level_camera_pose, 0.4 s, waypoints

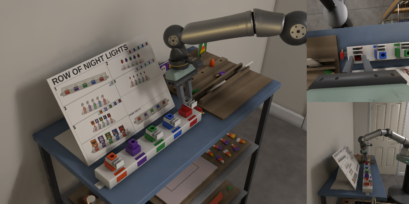R 110 736 989, 19 97 -18, -69 0 -72, 28. Base. Camera 1703, 0 61 80, 100 0 0
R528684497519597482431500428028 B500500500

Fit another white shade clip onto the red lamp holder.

R528687497519597482431500428022
